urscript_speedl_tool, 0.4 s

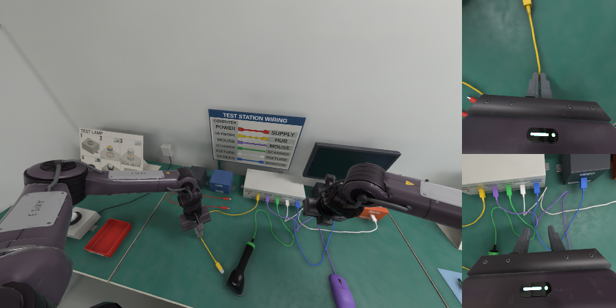R 296 530 297, 7 94 34, 98 0 -22, 36. L -134 673 295, 8 98 -16, -91 0 -41, 3. Base. Camera 710, 0 63 77, 100 0 0

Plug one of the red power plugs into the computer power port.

speedl(in_tool([0.000, -0.001, 0.000, 0.00, 0.00, 0.00]), a=5) # right
rq_move(172) # right
speedl(in_tool([-0.050, 0.122, 0.029, 0.00, 0.00, 0.00]), a=5) # left
rq_move(255) # left
set_base([0.000, 0.000, 0.000])
